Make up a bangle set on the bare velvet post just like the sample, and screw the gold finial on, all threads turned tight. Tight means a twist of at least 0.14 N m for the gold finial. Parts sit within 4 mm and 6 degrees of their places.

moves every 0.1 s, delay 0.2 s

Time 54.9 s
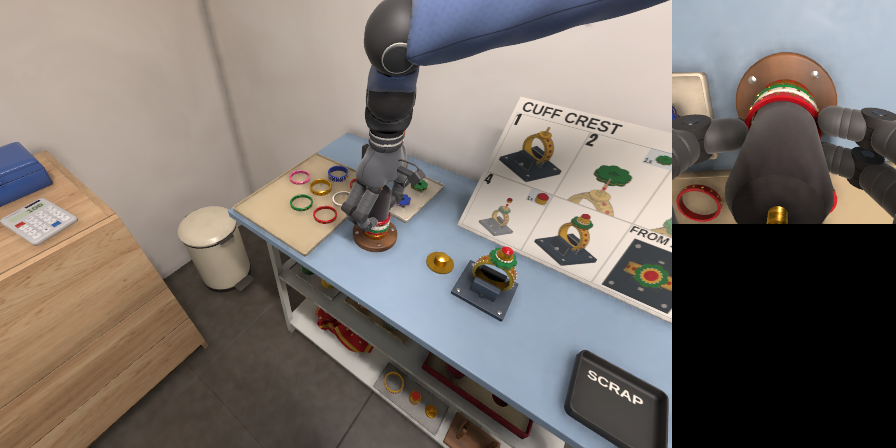C545 R521617373502600503427504432047t500463661i515533659m485533662e611487328

Ri500503505m500503505
Rt500497503i500503505m500502502
Rt500500501m500503501
R499497500t500502497i500501500m500500497
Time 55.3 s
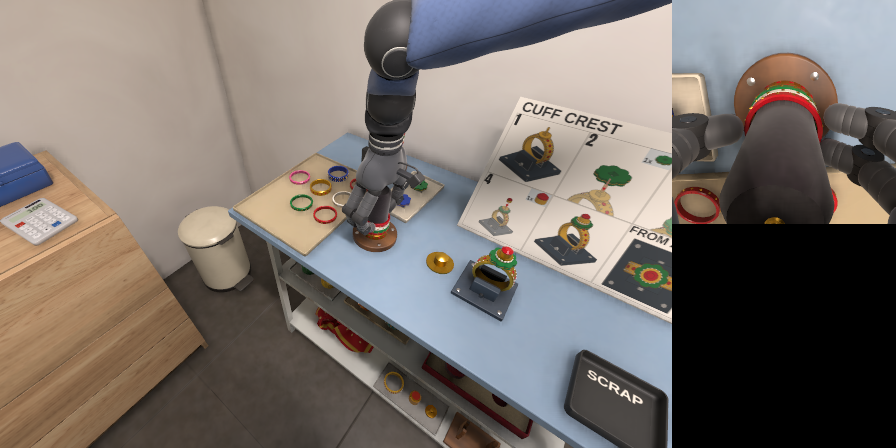C545 R521617373502600504427504432057t500458668i515538666m485537669e611488328

R499486500500502500500m500500498
R499472499500504500500m500500498e501485491
R499458499500506500500e500477486
R498450499500507500500e500475483
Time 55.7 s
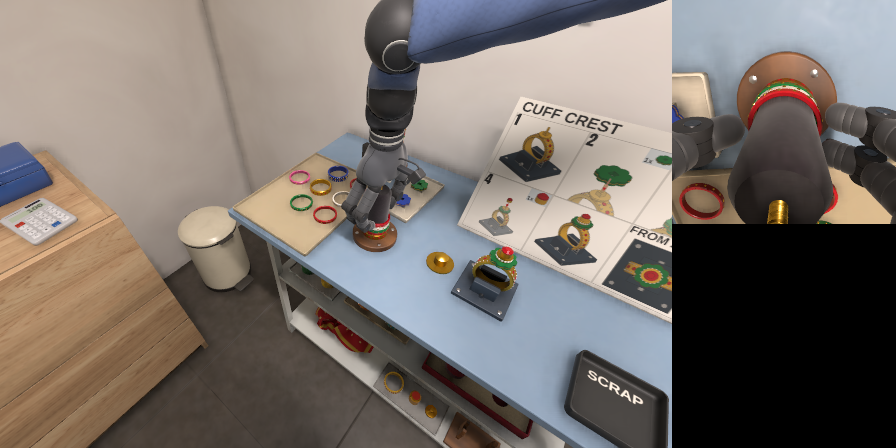C545 R521614373501600504426503433057t500459666i515539667m485538667e611487327

R498448502499507500500m500501500e499476483
R496452507499508500500e495480487
R490469522499511500500e485491501
R485489537499513500500e474504516
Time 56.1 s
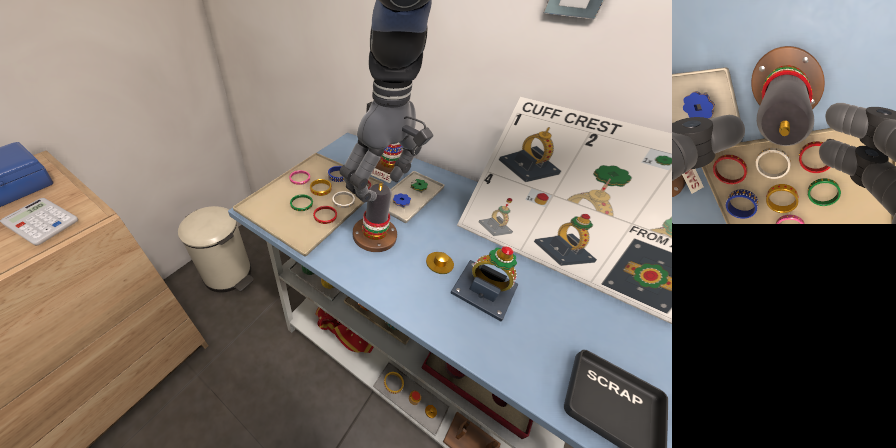C545 R521593374501600503419503441057t500460665i515539667m485539667e612476320

R482507545499514500500e470514525
R482517545499515500500e471520527
R483522543500515500500e472524527
R484525542501514501500e473526526
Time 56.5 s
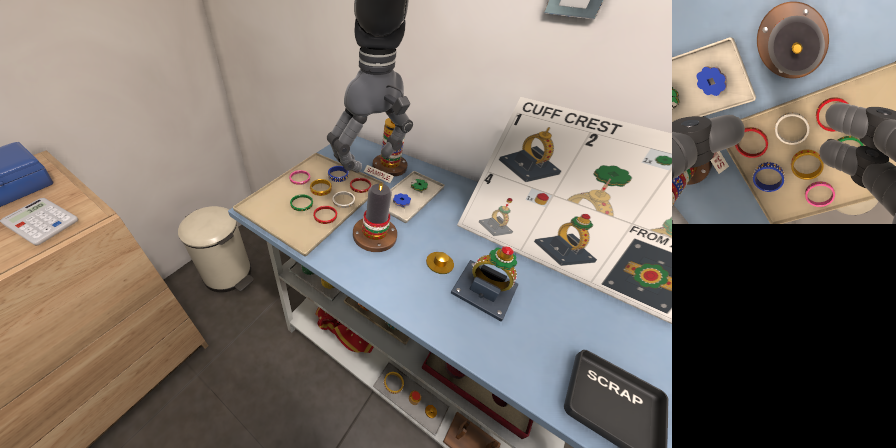C545 R516590390501600501409502458057t500459665i515539667m485539667e602476324

R484526542501514501500
R484525542501514500500
R483526542501514500500
R483526541501514500500
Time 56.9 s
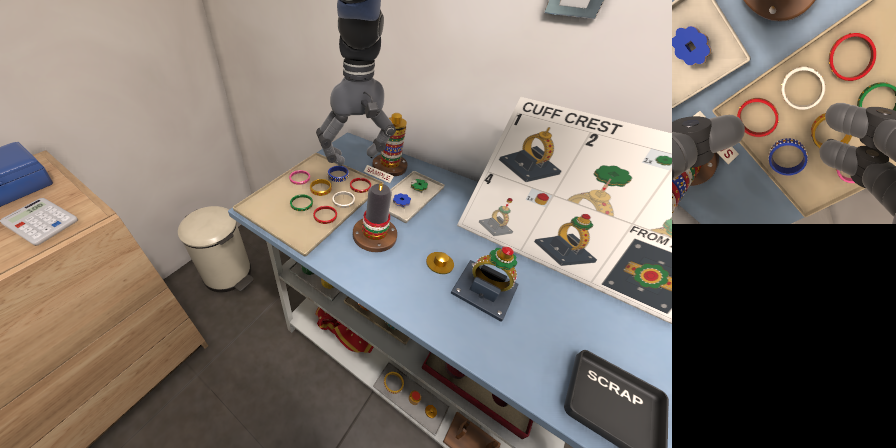C545 R509601408500600499402500478057t500459665i515539667m485539667e590485335

R485529539501514501500
R486530535502513501500
R490529525502511500500
R494524514502508500500
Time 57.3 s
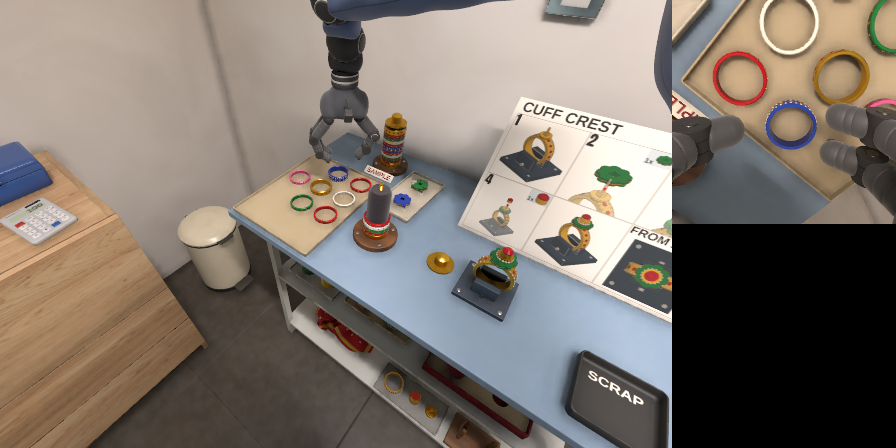C545 R503612425499600498400499499057t500459665i515539667m485539667e577498345

R498514505501504500500
hold
R499499499501500500500
hold
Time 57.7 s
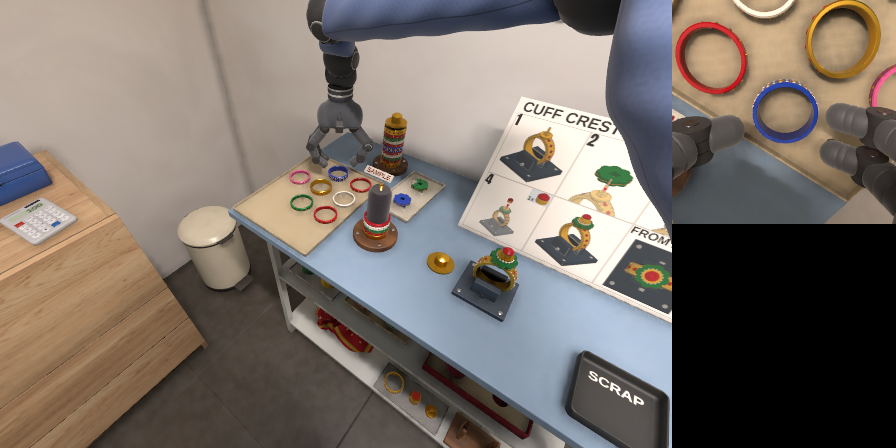C545 R501621431499600499400499509057t500459665i515539667m485539667e571508349

R499502499e497501501
R498511498
R498519496
R498521496
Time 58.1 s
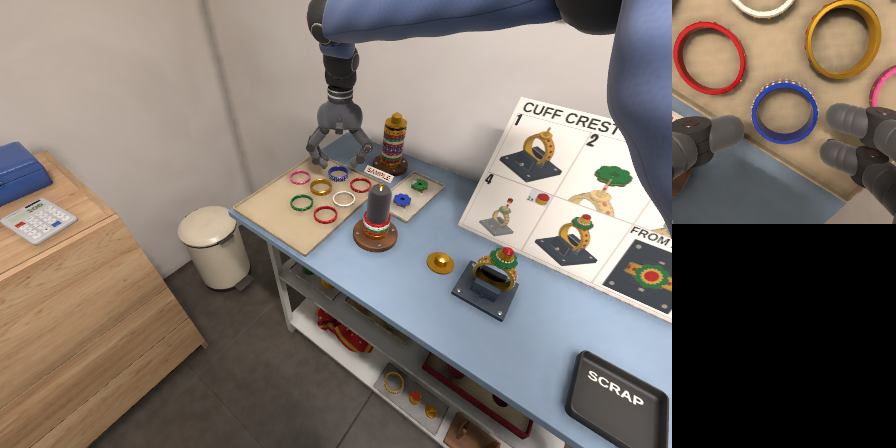C545 R501622431499600500400499509057t500459665i515539667m485539667e571507349

R499516498
R499508499
hold
Rt500502498i500495494m500496494
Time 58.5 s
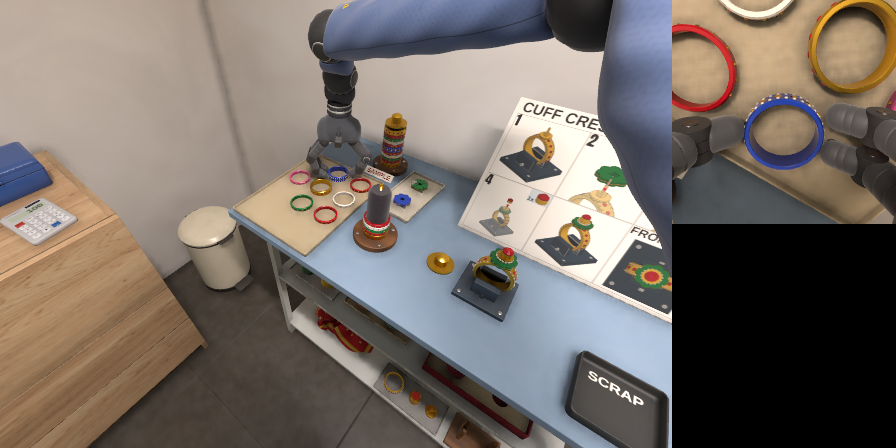C545 R501630430499600500400499509057t500460665i515539667m485539667e572512350

Rt500505494m500495494
Rt500505494i500495495m500495495
Rt500504500i500499501m500498501
Rt500510501i500493500m500492500
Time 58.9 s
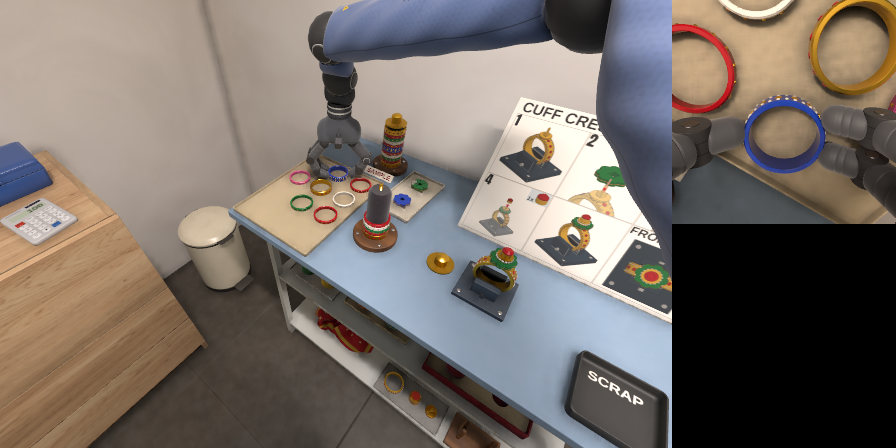C545 R501630430499600500400499509051t500462662i515535661m485536662e572513350

Rt500517497i500487497m500486497
Rt500519494i500485495m500483495
R499498499t500519492i500485493m500483492
R499497499t500519491
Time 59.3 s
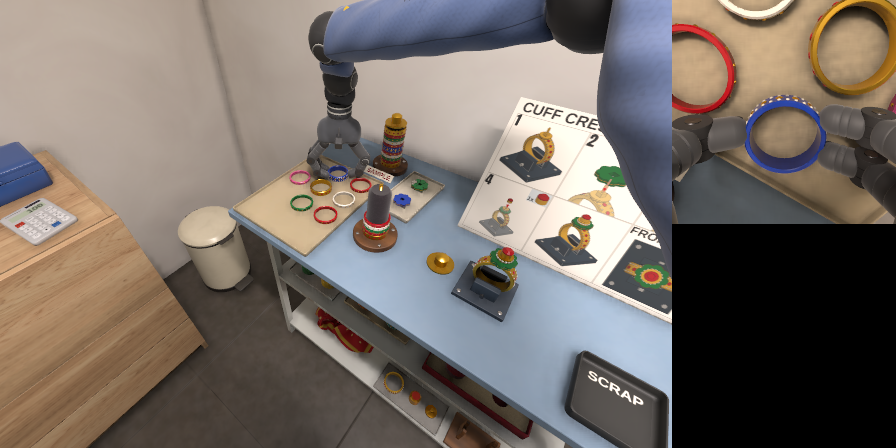C545 R501630430499600500400499509049t500463663i515534662m485536663e572513350

R499495499i500486494m500484493
R499493499t500519491i500488495m500486495
R500484499t500517493i500489496m500487496
R501474496t500515494i500490496m500487496
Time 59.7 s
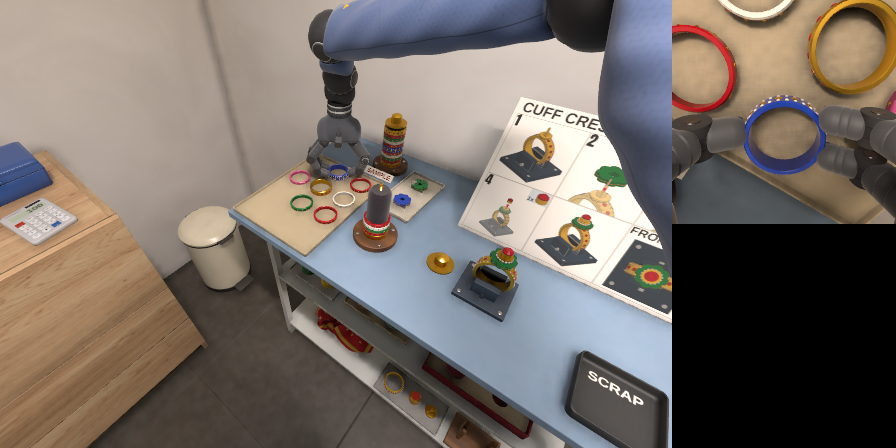C545 R501629430499600500400499509048t500463663i515533661m485535661e572512350

R505467484500499500500t500514495m500488496e511478491
R510466471500497500500t500514495i500491496
R514466464500496500500t500513495i500491497m500489497e526466482
R515468461499496500500e524461478
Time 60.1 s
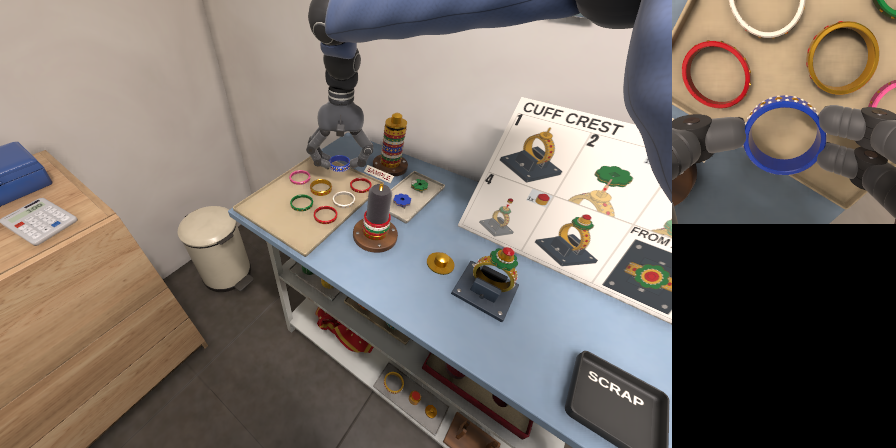C545 R502618425499600500400499507048t500463662i515533661m485535662e575506348

R514468459499496500500e525466478
R514468459499496500500e528474479
R514469460499496500500
R515469460499496500500
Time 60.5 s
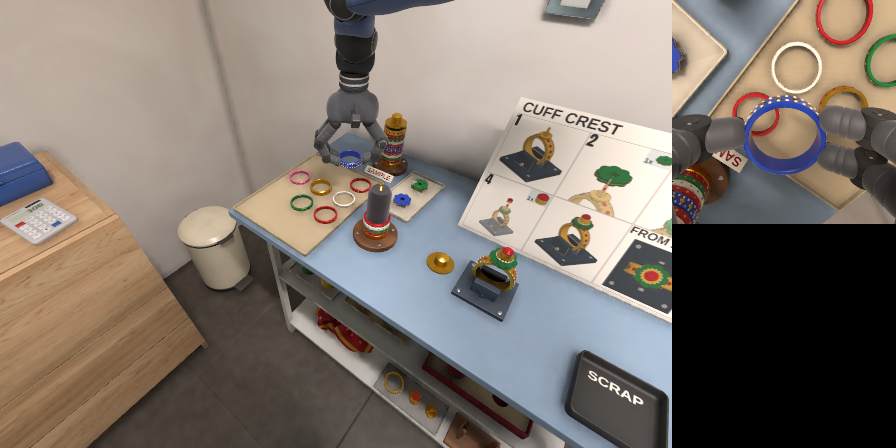C545 R508605409499600501400499501049t500463662i515533660m485535662e587490338

R515471459498496500500
R515474457498496499500e526481478
R515481455499496499500e527485478
R515489455499496500500e529491480
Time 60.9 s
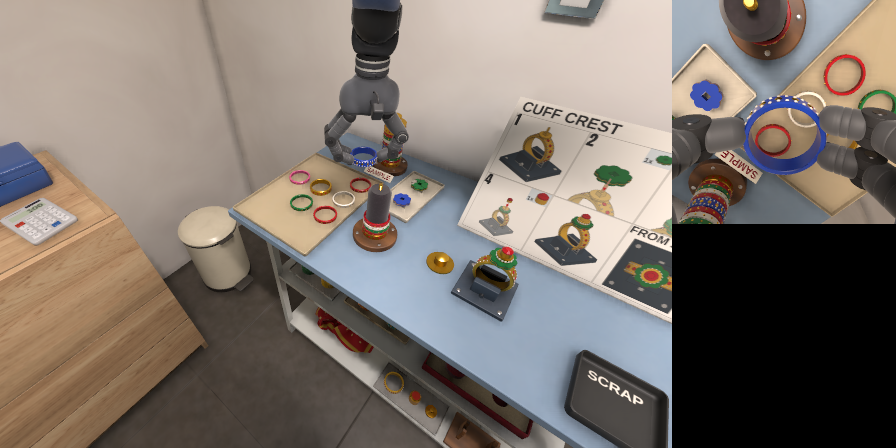C545 R515592392499600501400499495049t500463662i515533660m485535662e600480328

R513497462498497500500e525497485
R510500472498498500500
R504501485
R500500495
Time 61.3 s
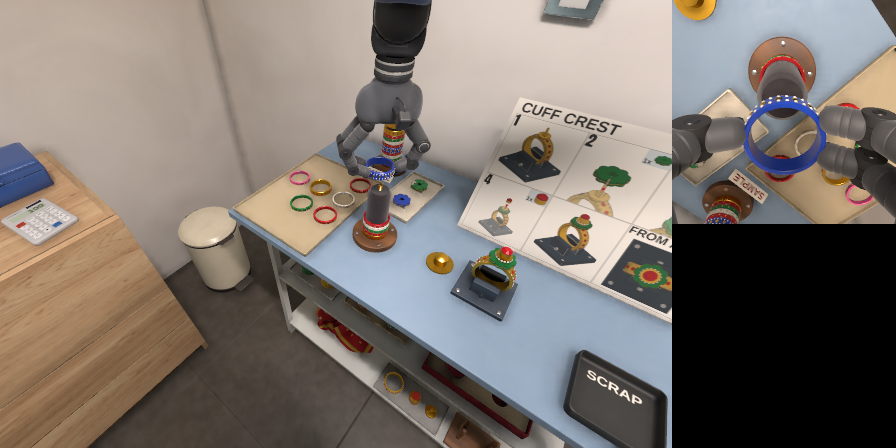C545 R521589375499600501400499490049t500463662i515533660m485535662e612475319

hold
hold
R499508499
R498517499
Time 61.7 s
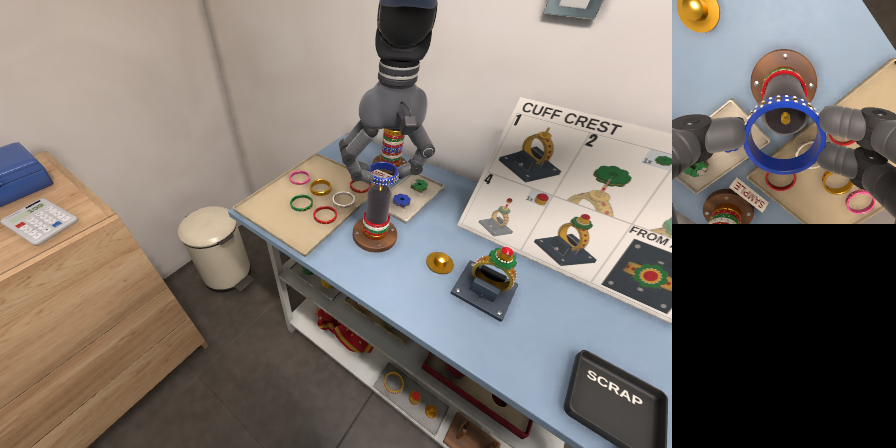C545 R522589373499600500401499490049t500463662i515533660m485535662e614475318

R498521499
R498519499
R498517499e500510506
R499518499
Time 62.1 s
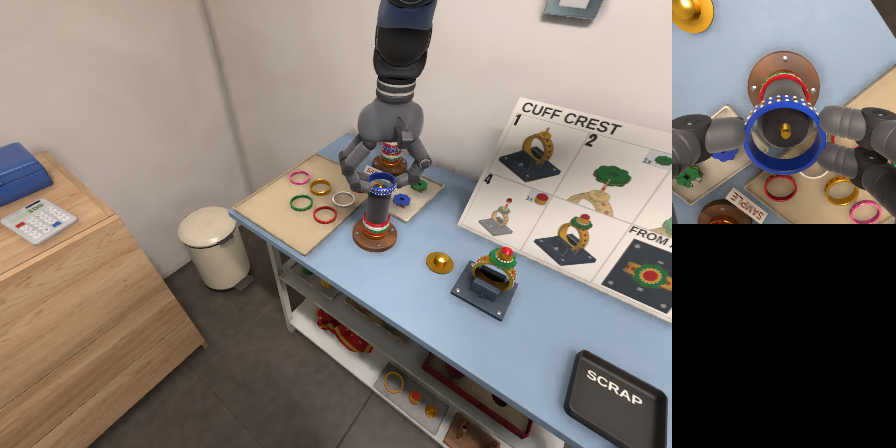C545 R522596373499600499401499490049t500463662i515533660m485535662e614479321

R499523500
R499530500t500510496i500493498m500492498
R499531500t500503499i500498499m500497499
R499527499t500499501i500501500m500501501e500516510
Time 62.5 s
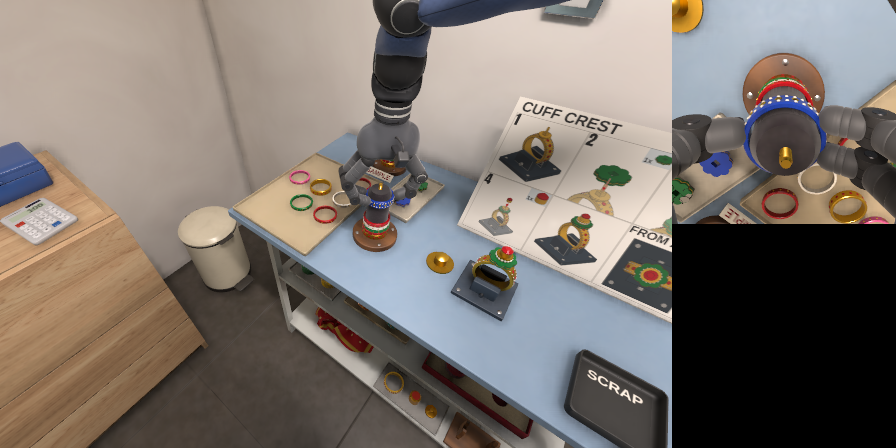C545 R522606373499600499401499490049t500463662i515533660m485535662e614483324

R499515499t500499503i500502501m500502504
Rt500497506i500503503m500502505
R499499499t500496506i500504505m500503507
Rt500497504
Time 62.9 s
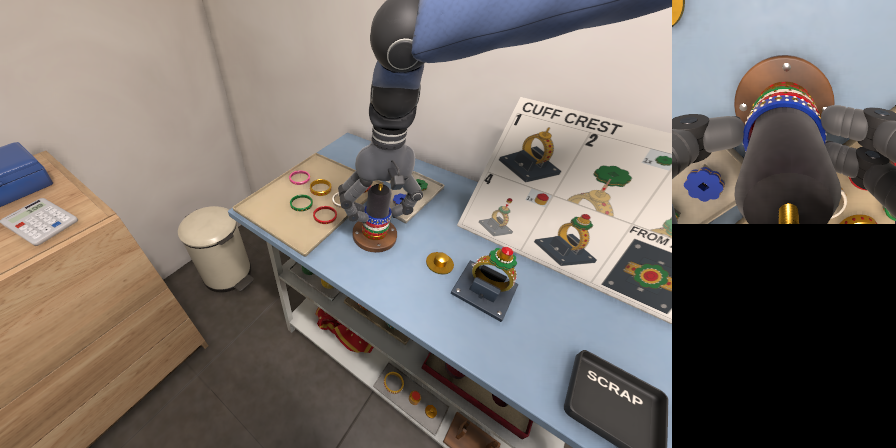C545 R522616373499600499401499490053t500460664i515535661m485538664e614490328

Ri500504506m500501502
R498497499t500502497i500501502m500499498
R498486499500499500500
R499472499t500502497m500499498
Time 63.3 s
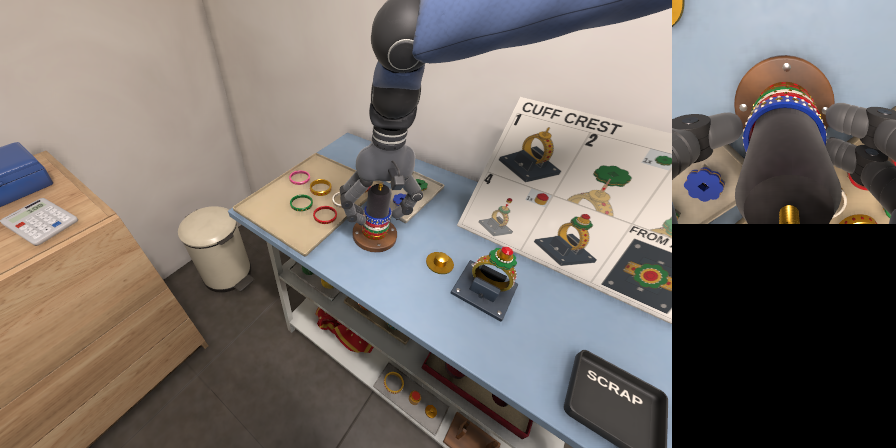C545 R522616373499600500401499490060t500457670i515540668m485540670e614490328

R499459499500498500500t500501498i500499499
R498452499500497499500t500500499e498472483
R495449501500497499500e493470483
R489454504500497500500e488475489
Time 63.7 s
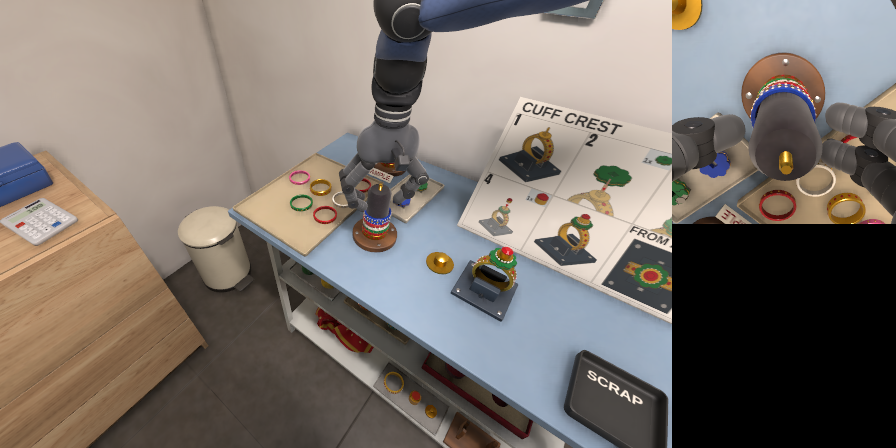C545 R521603372499600500401499487056t500460666i515539667m485539667e615485324

R475475511500496500500e477488504
R463499518499495499500e464501519
R461521519499494499500e463514526
R466532516500494500500e469520526
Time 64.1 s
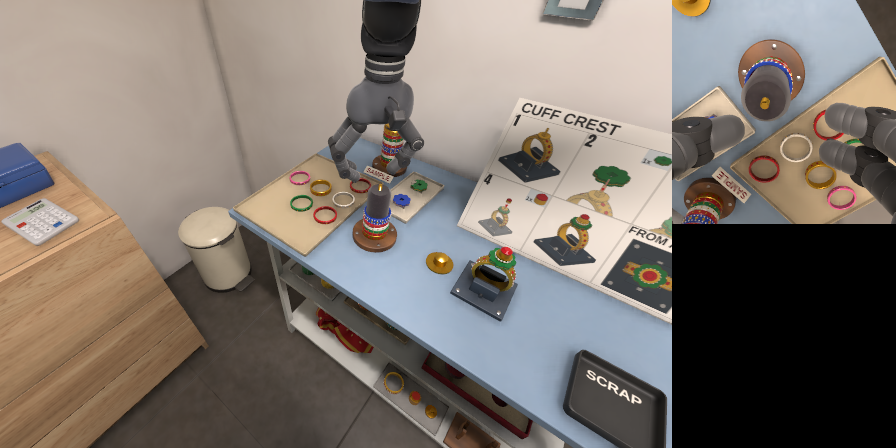C545 R514588376499600500402499482057t500459666i515539667m485539667e609474321

R471539513501495500500e475524526
R473541512501495501500e476526525
R475543511501495501500
R477542510501495500500
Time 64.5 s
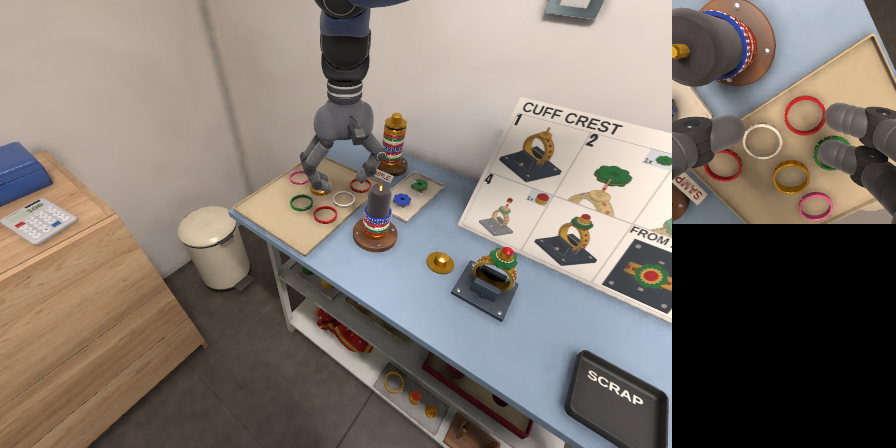C545 R501602383500600499403499474057t500459666i515539667m485539667e594481331

R483535507501496500500
R489526504501497500500
R495513502
hold
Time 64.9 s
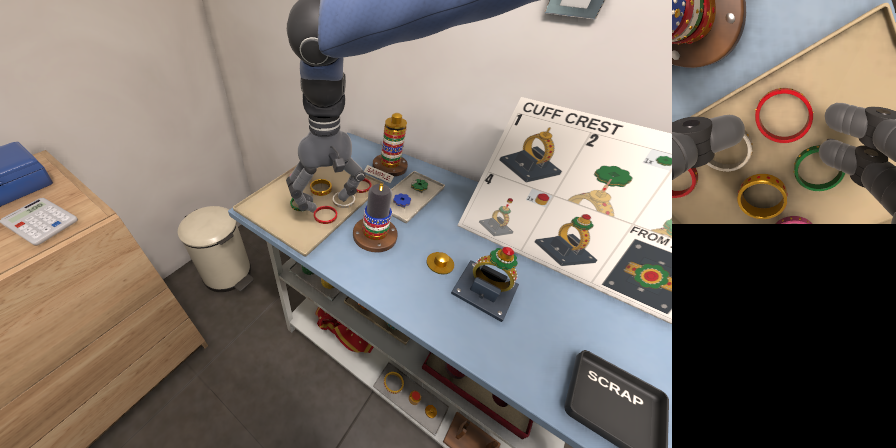C545 R493619387500600499405499468057t500459666i515539667m485539667e585491340

R499499499
hold
R499501500
R499507501
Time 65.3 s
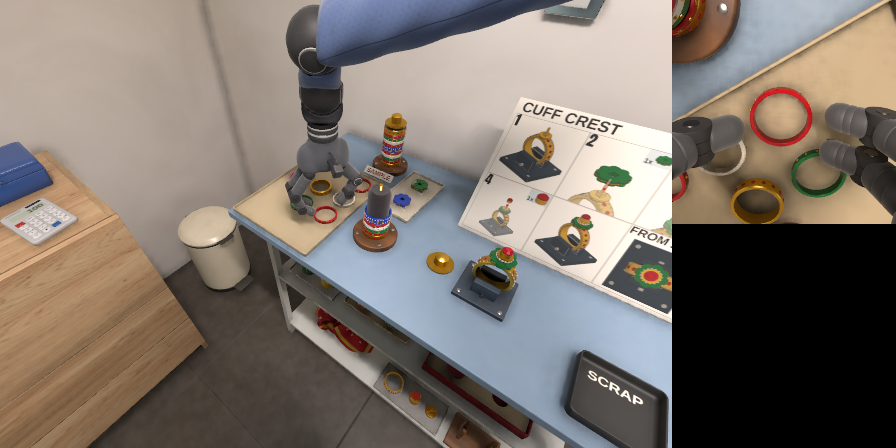C545 R492621387499600499406499467057t500459666i515539667m485539667e584493341

R500514502e499509504
R500517502e499510505
R500515500
R499512499
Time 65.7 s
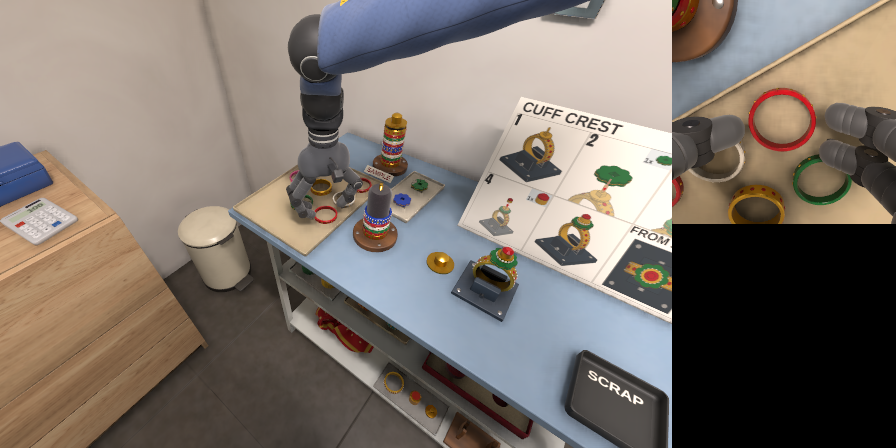C545 R492625388499600500406499467057t500459666i515539667m485539667e583495342

R499510499
R499505500
Rt500502498i500496494m500496494
Rt500504494i500495493m500495493
